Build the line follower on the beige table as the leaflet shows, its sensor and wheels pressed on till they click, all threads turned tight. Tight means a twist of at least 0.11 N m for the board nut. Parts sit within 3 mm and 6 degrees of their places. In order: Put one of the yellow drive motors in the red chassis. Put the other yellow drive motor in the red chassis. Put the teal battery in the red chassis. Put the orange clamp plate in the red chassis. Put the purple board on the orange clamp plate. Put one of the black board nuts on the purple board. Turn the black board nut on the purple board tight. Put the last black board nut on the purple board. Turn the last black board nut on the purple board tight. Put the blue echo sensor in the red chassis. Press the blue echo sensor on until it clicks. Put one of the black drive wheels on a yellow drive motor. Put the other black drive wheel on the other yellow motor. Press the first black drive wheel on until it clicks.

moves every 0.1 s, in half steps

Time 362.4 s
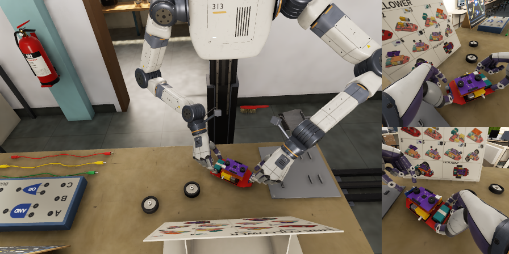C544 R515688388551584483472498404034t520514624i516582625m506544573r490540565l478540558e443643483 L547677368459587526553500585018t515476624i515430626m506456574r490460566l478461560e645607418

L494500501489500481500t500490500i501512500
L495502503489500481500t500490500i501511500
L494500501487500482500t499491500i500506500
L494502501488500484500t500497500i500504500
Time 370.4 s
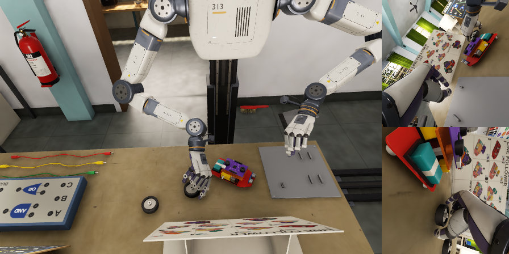C544 R491691365448574457564500423049t515503624i515590625m506544574r490540566l479539559e430635444 L580668382496588453572536560000t515463624i516443626m506456574r490459566l479461560e667595451

Rt500507500i500495500
Rt500506500i500497500
Ri500495500
Rt501510500i501488499m500500497r500500498l500501498
Rt501516499i502483498r500500497l500500497
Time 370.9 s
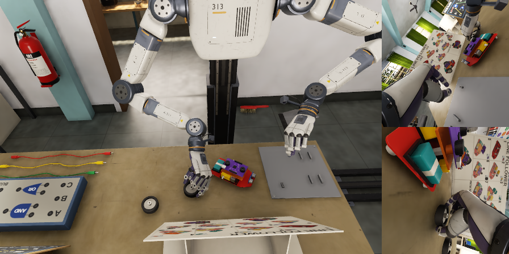C544 R491691365448574457564500423038t515510624i515582625m506544574r490540566l479539559e430635444 L580668382496588453572536560000t515463624i516443626m506456574r490459566l479461560e667595451

Rt501517499m500500497
Rt501516499m500500497r500500497l501500498
Rt501512499i501488499m500500497r500500497l501501498
Rt501510499i500491499m500500497l501501498
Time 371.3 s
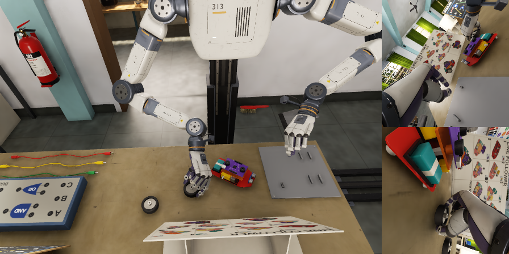C544 R491691365448574457564500423036t515511624i516580625m506544569r491540562l479539556e430635444 L580668382496588453572536560000t515463624i516443626m506456574r490459566l479461560e667595451

Rt501508500i500493500m500500497r500500497l500500498
Rt501506500i500494500m500500497l500500498
Rt500505500i500495500r499501498l500501499
Rl500501500
Rt500507499i500493499r499502500
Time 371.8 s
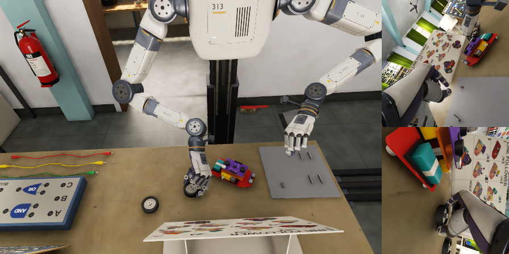C544 R491691365448574457564500423037t515510624i515581626m506544566r490541559l479541553e430635444 L580668382496588453572536560000t515463624i516443626m506456574r490459566l479461560e667595451

R500490500503502496500t501508499i501492499r500502499
R499472498507504492500t501509499m500501499l500500499
R498460497514506480500t501507500i501493500
R494460494525508467500t500506500i500494500e467468482
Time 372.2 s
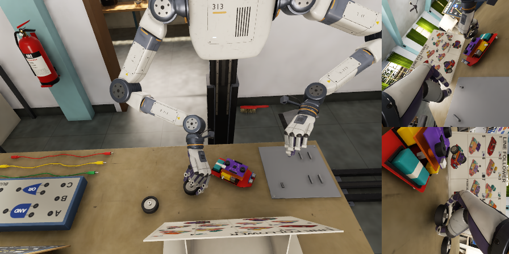C544 R491686365454581464562500421037t515511624i515581625m506545565r490542558l478541553e428633443 L580668382496588453572536560000t515463624i516443626m506456574r490459566l479461560e667595451

R492464493533512456500t500505500i500495500m500500501r500500501l500500501e460462481
R492470493536514450500m500499502e459460484
R493478495535514448500r500499502
R492486493534514446500m500500502
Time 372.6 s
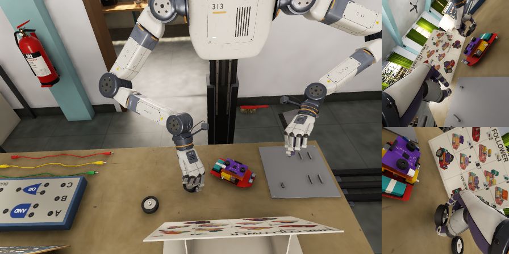C544 R491682364482598488554500416037t515510624i515581625m506544567r490542559l478541554e421626440 L580668382496588453572536560000t515463624i516443626m506456574r490459566l479461560e666595451

R490490494534514446500t500506500
R490494494533514445500
R490496494531514446500i501494500
R488500495529514445500t500507500m500500499r500500499
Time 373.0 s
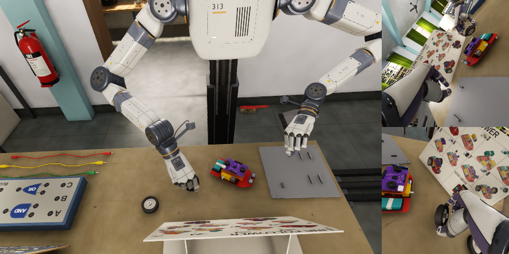C544 R490680364518598510546500411037t515510624i515581626m506544568r490541560l478541554e415620440 L580668382496588453572536560000t515463624i516443626m506456574r490459566l479461560e666595451

R489502497528514443500i500493500
R490506499525514442500t500508499i500492499m500500498r500501499l501500499
R490510499525514442500i500491499r500501498
R492514498522514446500t500509499i501491499m500500498l500501498
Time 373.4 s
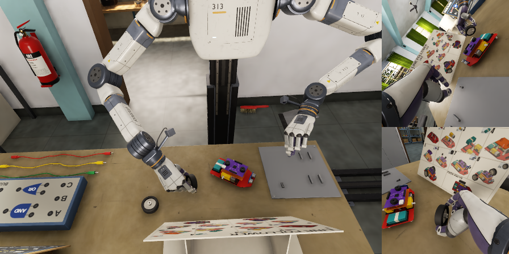C544 R489681364550584521539500408037t515511624i515581625m506544566r490542559l479541553e412618442 L580667382496588453572536560000t515463624i516443626m506456574r490459566l479461560e666595451

R494518497518512455500t501507500i501493500
R497522499512508468500t501506500i501494500l500501500
R500520500507504480500t500505500i500495500m500500501r500500501l501499501
Ri500495500m500500502r500499502l501499502
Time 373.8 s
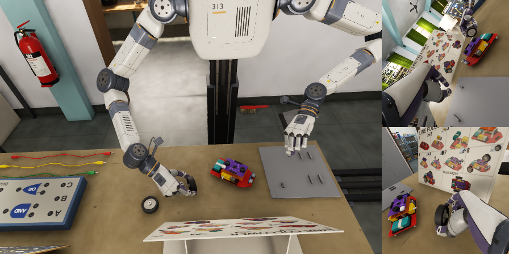C544 R489685364570567525533500406037t515510624i515581626m506544565r490542558l479541553e417625445 L580668382496588453572536560000t515463624i516443626m506456574r490459566l479461560e666595451

Rm500500503
hold
Rt501506500i501494499
Ri501493499
Rt501507500m500500499
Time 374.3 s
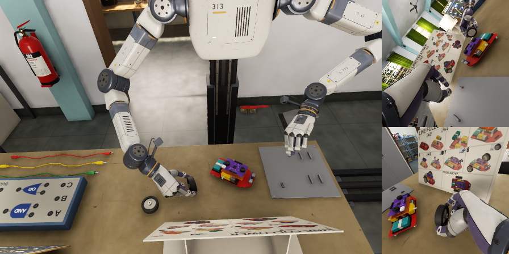C544 R489685364571566525533500406038t515510624i515581625m506544568r490541559l479541554e418625445 L580668382496588453572536560000t515463624i516443626m506456574r490459566l479461560e666595451

R500502500t500506500i500495500
R500504500
R500508500501500497500
R500510500t501507500i501493500
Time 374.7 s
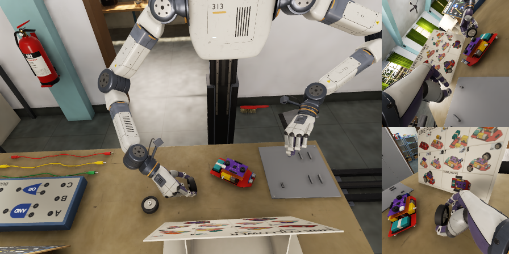C544 R489685364571566525533500406037t515510624i515581625m506544567r490541559l479541554e418626445 L580668382496588453572536560000t515463624i516443626m506456574r490459566l479461560e666595451

R501510502
R501508502t501508500i501492500m500500499r499501499l500500499
R500506500502500499500
Ri500491499m500500498r500501498
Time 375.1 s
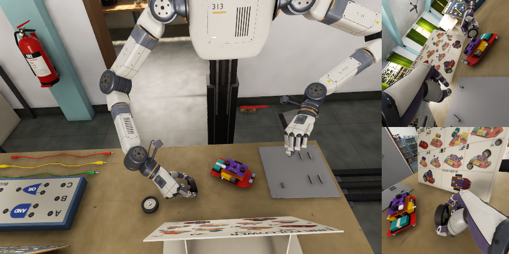C544 R489687364571565525533500406037t515511625i515581626m506544566r490542559l479541553e419627445 L580668382496588453572536560000t515463624i516443626m506456574r490459566l479461560e666595451

Rt500508499l500501499
Rt500509499
Rt500508499i501492499
Rt500507500i501493500
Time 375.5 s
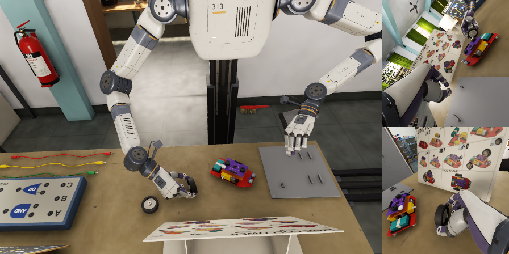C544 R489687364572565525533501406037t515511624i515581625m506544565r490542558l478542552e420627445 L580668382496588453572536560000t515463624i516443626m506456574r490459566l479461560e666595451

Rt500503500i501497500
Rt500500501i499500500
Rt500498500i499502500
Rt500496500i499504500
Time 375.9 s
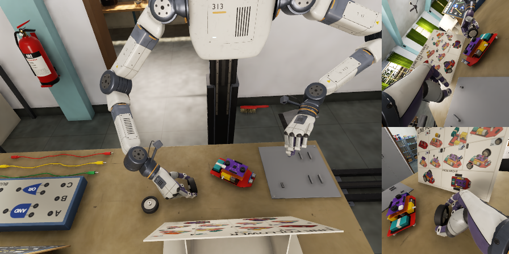C544 R489687364572565525533501406039t515509625i514582626m506544565r490542558l478542552e420627445 L580668382496588453572536560000t515463624i516443626m506456574r490459566l479461560e666595451

Rt500490500i500511500m500500502r500500502l500500502
Rt500492500m500499505r500500503l500498504
Rt500495500m500500506r500500504l500499503
Ri501501500m500500506r500500504l501498504
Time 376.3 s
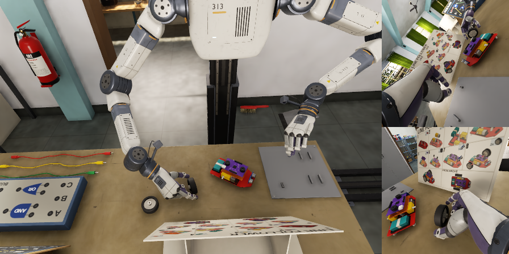C544 R489687364572565525533501406052t515501625i514592626m506544569r490542560l478540555e420627445 L580668382496588453572536560000t515463624i516443626m506456574r490459566l479461560e666595451

Rt500501500m500500505r500500502
Rr500500502l501499503
Rr500500502l500500502
R500498500m500500501
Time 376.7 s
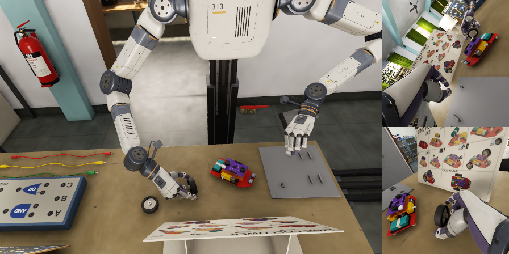C544 R489687364572565525533501406052t515501625i515592626m506544574r490542564l479539559e420627445 L580668382496588453572536560000t515463624i516443626m506456574r490459566l479461560e666595451

R498494501496500509500r500499501
R497488499491500526500
R497484499487500537500r500499501e454446480
R501482502485500543500
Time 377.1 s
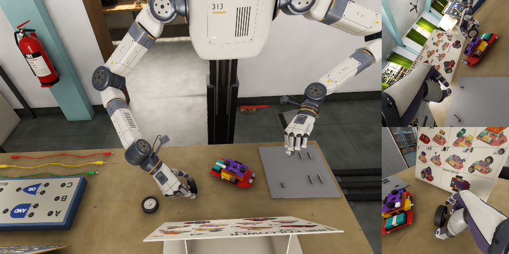C544 R488685364559578521533500406052t515501625i515592626m506544574r490541565l478539559e415621443 L580668382496588453572536560000t515463624i516443626m506456574r490459566l479461560e666595451

R505486504485500543500r500499501
R509486504484498546500
R512488505482498549500
R514488504481500552500
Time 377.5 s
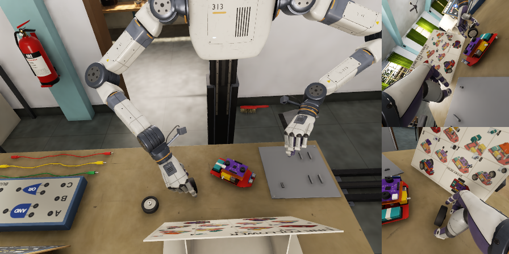C544 R489684364535593513534501406052t515501625i515592626m506544574r490540566l479539559e411616440 L580668382496588453572536560000t515463624i516443626m506456574r490459566l479461560e667595451

R516490505480502557500
R521494504476502567500
R522500506474500572500
R525504507474500577500
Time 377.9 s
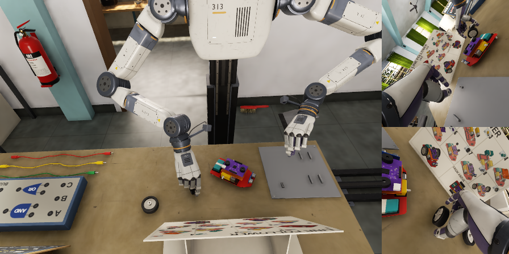C544 R491683365488599496533500406052t515501625i515592626m506544574r490540566l479539559e420624439 L580668382496588453572536560000t515463624i516443626m506456574r490459566l479461560e667595451

R522510506474500577500 L500500500
R522516506474500577500
R516520507476500576500e586538470
R510522506475500574500e582532470
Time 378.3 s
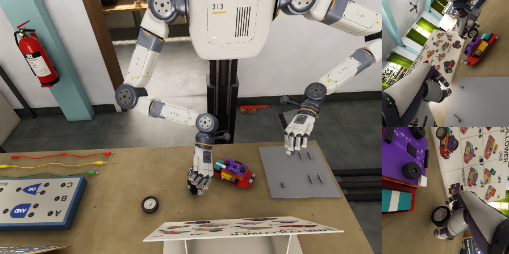C544 R493685366442579480533500406052t515501625i515592626m506544574r490540566l479539559e436634434 L580667382496588453572536560000t515463624i516443626m506456574r490459566l479461560e666595451

R504522503477500566500e570524477
R500522500483498551500
R497514499489498534500
R497506499495500516500
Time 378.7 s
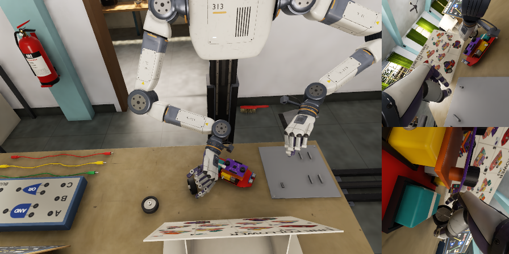C544 R493687365422555472534499406052t515501625i515592626m506544574r490540566l479539559e447638430 L580667382496588453571536560000t515463624i516443626m506456574r490459566l479461560e666595451

hold
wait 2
Rt500511500i500489500
hold
Rt500510500i500490500
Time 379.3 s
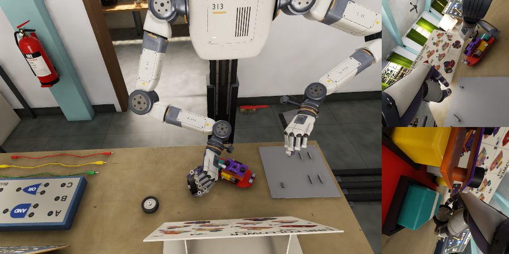C544 R492687365421554472533500406044t515506625i515587626m506544574r490540566l479539559e447638430 L580668382496588453572536560000t515463624i516443626m506456574r490459566l479461560e667595451

Rt500502500i500498500
Rt500512499i501488499m500500498r500500498l500500499
Rt501524496i502476496m500500497r500500497l501500497
Rt502529494i503471494m500500497
Rt502528495m500500497r500500497
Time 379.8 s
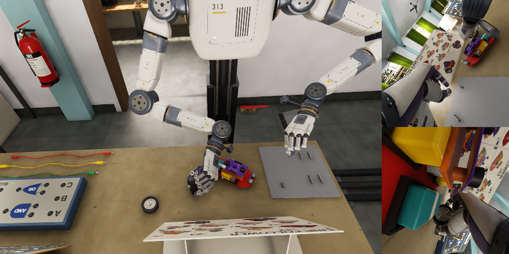C544 R492687365421555472533500406035t515513624i516581626m506544571r490540563l479539557e447638430 L580667382496588453572536560000t515463624i516443626m506456574r490459566l479461560e666595451

Rt502530494i503469493m500500497r500500497l500500498
Rt502528495i502471494m500500497l500500498
Rt502526495i502474495m500500497r500500497l500501498
Rt502523496i502476496m500500497r500500497l501501498
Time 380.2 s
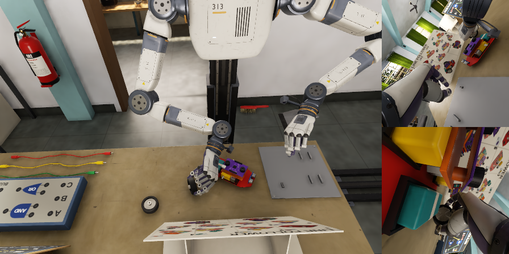C544 R492687365421555472533500406035t515513625i515581625m506544568r491540560l479540554e447638430 L580667382496588453572536560000t515463624i516443626m506456574r490459566l479461560e667595451

Rt501521497i502479497m500500497l500501498
Rt501519497i501480497m500500497r499501498l500501498
Rt501518497i501481497m500500497
Rt501517498i502482498m500501498r500501499l500501498
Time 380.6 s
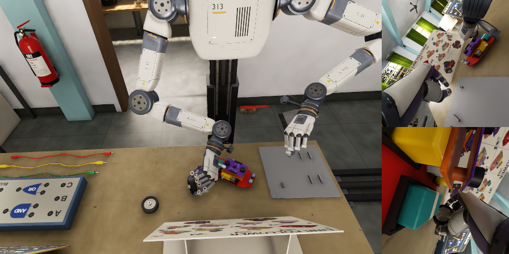C544 R492687365421555472533500406035t515512624i514581625m506544564r490541557l479541552e447638430 L580667382496588453572536560000t515463624i516443626m506456574r490459566l479461560e666595451

R500488500r500501499
R502466503500498500500t501518498i502481498m500501499
R510440510500492500500t501520497i501480497r500501499
R522424519500484500500t501522497i501478496r500501499
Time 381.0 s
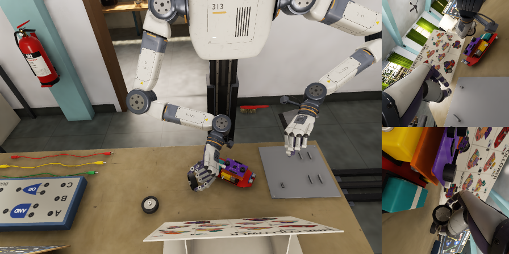C544 R494679366422555469537500407036t515512624i515581626m506545563r490542556l478542551e446637430 L580668382496588453572536560000t515463624i516443626m506456574r490459566l479461560e667595451

R539418533500478500500e482486489
R552426547500474500500r499501499
R565440558500472500500t501521497i503480497
R575456563500472500500
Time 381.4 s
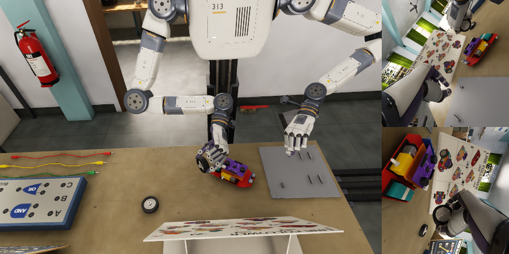C544 R505666375429555456553499415036t515512624i515581625m506545563r490543556l478542551e444635429 L580668382496588453572536560000t515463624i516443626m506456574r490459566l479461560e666595451

R579472566500474500500t500519497i502481497
R581488567501472502500e539516501
R581504567501472502500t501520497e540516502
R582518568500472500500e540518510
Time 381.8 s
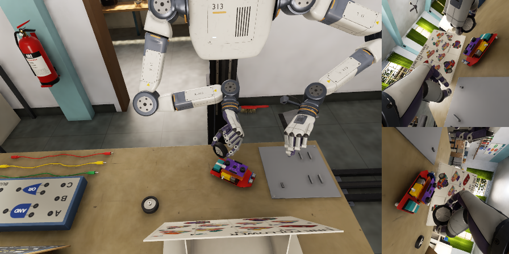C544 R521664388439555443568500427036t515512624i515581625m506545563r490543556l478542551e451638429 L580667382496588453572536560000t515463624i516443626m506456574r490459566l479461560e666595451

R575536563500472500500e535518517
R568554560500470500500e528516517
R556570546500472500500
R541582532500474500500
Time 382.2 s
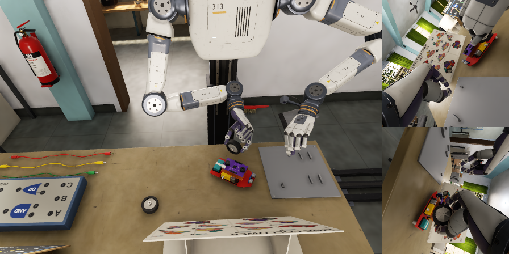C544 R534675399450554432580500441036t515512624i515581625m506545563r490543556l478542551e457642432 L580667382496588453572536560000t515463624i516443626m506456574r490459566l479461560e666595451

R521578513500480500500
R505566502
R497542495501496497500
R498520497
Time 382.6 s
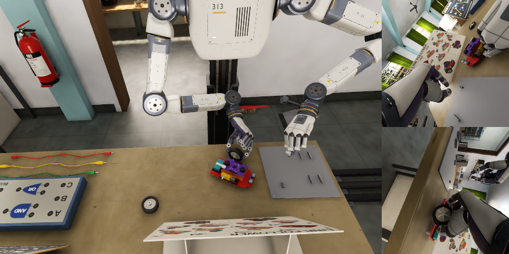C544 R536686399455554429584499446036t515512624i515581625m506545563r490543556l478542551e456643435 L580667382496588453572536560000t515463624i516443626m506456574r490459566l479461560e666595451

R499506498
hold
hold
R498502497501498502500
R499504494
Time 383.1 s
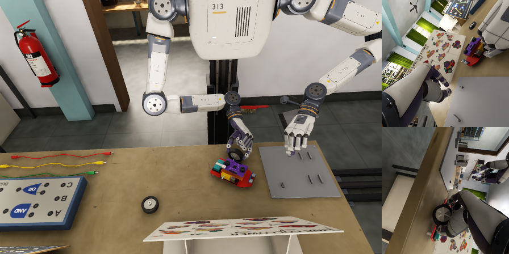C544 R536686399456555429585500447036t515512624i515581625m506545563r490543556l478542551e456643434 L580667382496588453572536560000t515463624i516443626m506456574r490459566l479461560e666595451

R498504492501498502500e498494488
R499502494
R498500497500498500500
hold
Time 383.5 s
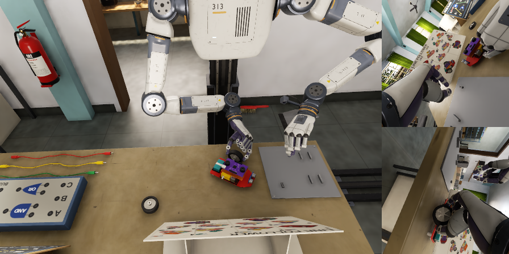C544 R536687398456555429585500448036t515512624i515581625m506545563r490543556l478542551e456642433 L580667382496588453572536560000t515463624i516443626m506456574r490459566l479461560e666595451

R500500500
hold
hold
R501500502501500502500
R501500502501502502500
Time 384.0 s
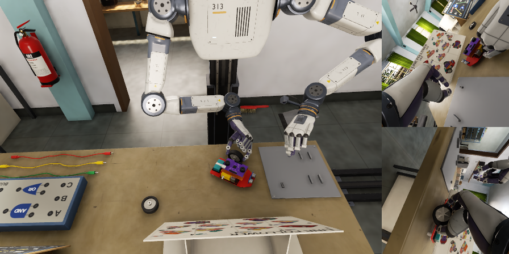C544 R536687398456555429586501448036t515512624i515581625m506545563r490543556l478542551e456642433 L580668382496588453572536560000t515463624i516443626m506456574r490459566l479461560e666595451

R500500500501502502500
R498500497
R497500495
R496500493
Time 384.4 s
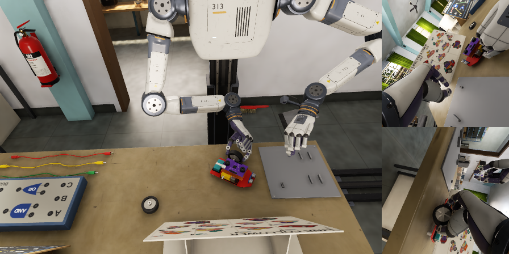C544 R535687397455555429585502448036t515512624i515581625m506545563r490543556l478542551e456642433 L580667382496588453572536560000t515463624i516443626m506456574r490459566l479461560e666595451

R496500493
R496500493
R497500495
R497500495
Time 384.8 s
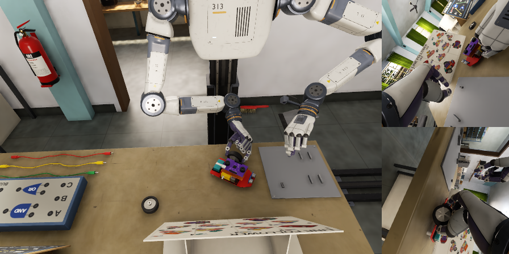C544 R535687396455555429585502448036t515512624i515581625m506545563r490543556l478542551e455641432 L580667382496588453572536560000t515463624i516443626m506456574r490459566l479461560e666595451

R497500495
hold
R499500498
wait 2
Rt501510499i501491499
Rt499500500i500499500
Rt500498500i500502500
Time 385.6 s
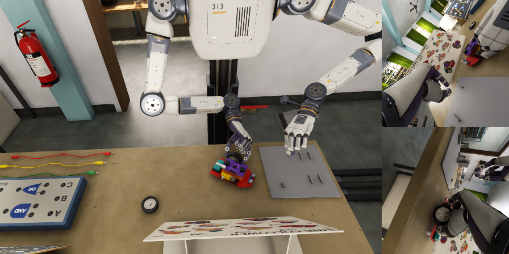C544 R534687395455555429585502448038t515510624i515582625m506545563r490543556l478542551e455641432 L580667382496588453572536560000t515463624i516443626m506456574r490459566l479461560e666595451

Rt500496500i500504500
Rt500490500i500510500m500499503r500499502l500499501
Rt500490500i500511500m500499507r500498506l500498505
Rt500494500i500507500m500498507r500499504l500499504
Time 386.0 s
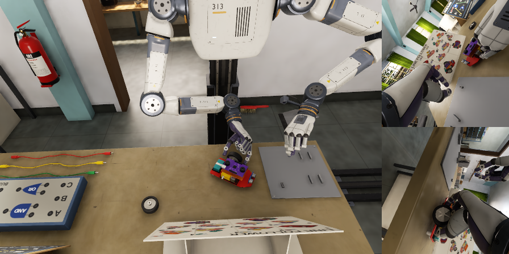C544 R534687395455555429585502448052t515501624i515592626m506544567r490541559l478540553e455641432 L580667382496588453572536560000t515463624i516443626m506456574r490459566l479461560e666595451

Ri500502500m500499507r501498504l501498504
Rm500500505r500499505l501499504
Ri500499500l501499504
Rm500501502r500501503
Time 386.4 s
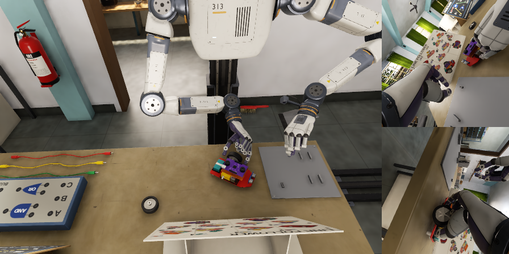C544 R534687395455555429585502448052t515501624i515593626m506543573r490540564l479539558e455641432 L580667382496588453572536560000t515463624i516443626m506456574r490459566l479461560e666595451

R500498500r500500502
R499484503503502498500m500500501r500500501l500500501
R499460507507506496500
R487434501518514487500
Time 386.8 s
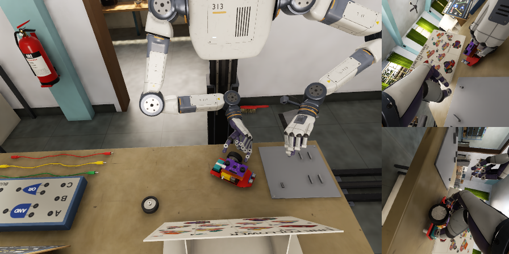C544 R534682396455558432584502446052t515501624i515592625m506544574r490540566l478539559e454641432 L580667382496588453572536560000t515463624i516443626m506456574r490459566l479461560e666595451

R464418486531524478500e462484489
R435416463540532468500e439472486
R417426450541534463500e422464489
R403438442538534462500e408456499
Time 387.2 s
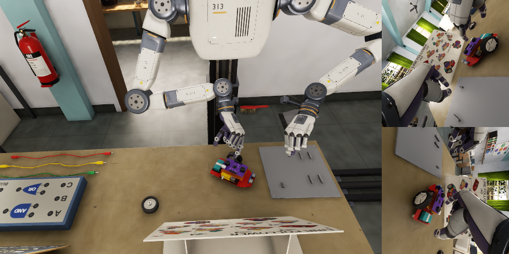C544 R521668390459582460571501430052t515501624i515592625m506544574r490540566l478539560e443636430 L580668382495588453571536560000t515463624i516443626m506456574r490459566l479461560e667595451

R398452441534532462500e401448508
R394464438531532462500e397438517
R392474439528532461500e396432524
R391482437526530460500
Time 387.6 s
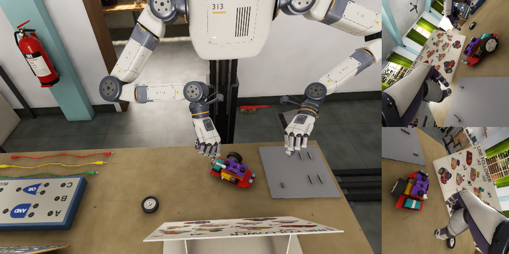C544 R502662379476596486555501416052t515501624i515592625m506544574r490540566l478539560e424625433 L580667382495588453572536560000t515463624i516443626m506456574r490459566l479461560e667595451

R388492437523530459500
R387500435522530458500
R388506439519530457500
R388514439518530455500
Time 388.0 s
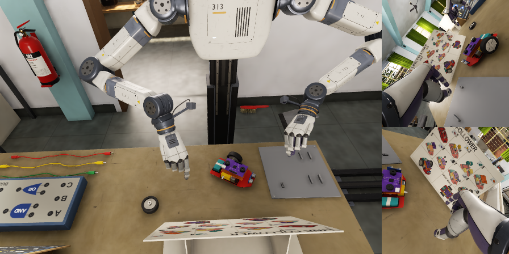C544 R481662367504600502537501407052t515501624i515592625m506544574r490540566l478539560e407611441 L580667382495588453572536560000t515463624i516443626m506456574r490459566l479461560e667595451

R391524442515530453500
R391536442514532451500
R394548447512534447500
R406560452508534445500
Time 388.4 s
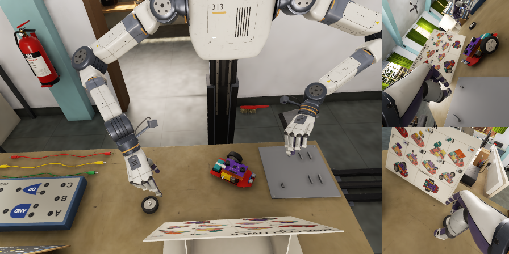C544 R461669356538592507517501401052t515501624i515592625m506544574r490540566l478539560e401604447 L580667382495588453572536560000t515463624i516443626m506456574r490459566l479461560e667595451

R417574459504536447500e519542517
R439578470500530456500e538570518
R465572487500520472500
R489550497
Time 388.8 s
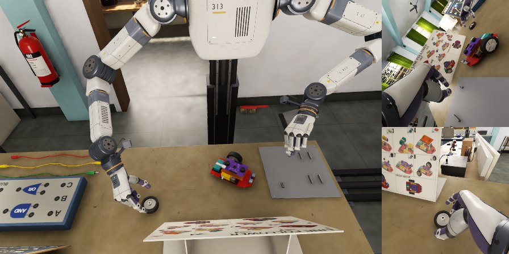C544 R451683351561579500499500400052t515501624i515592625m506544574r490540566l478539560e407614450 L580667382496588453572536560000t515463624i516443626m506456574r490459566l479461560e667595451

R500526500
hold
R503500501500500500500
hold
hold
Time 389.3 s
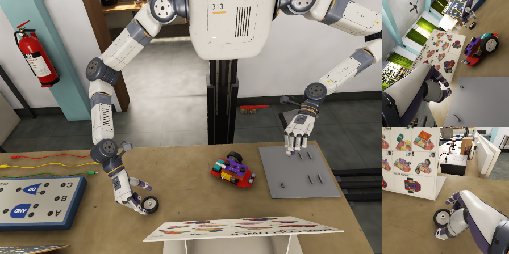C544 R451684351561579499499500400052t515501624i515592625m506544574r490540566l478539560e408616450 L580668382496588453572536560000t515463624i516443626m506456574r490459566l479461560e666595451

hold
R500506500
R502514499
R502518499
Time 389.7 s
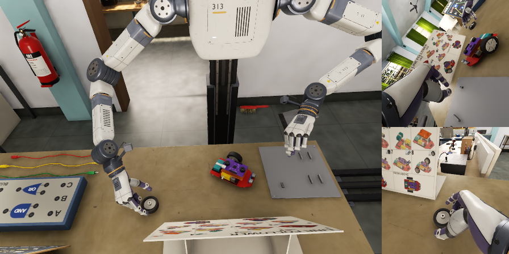C544 R451686351561579500499500400052t515501624i515592625m506544574r490540566l478539560e409617450 L580667382496588453572536560000t515463624i516443626m506456574r490459566l479461560e666595451

R502518499
R503516501499500498500
R504518500
R502514499
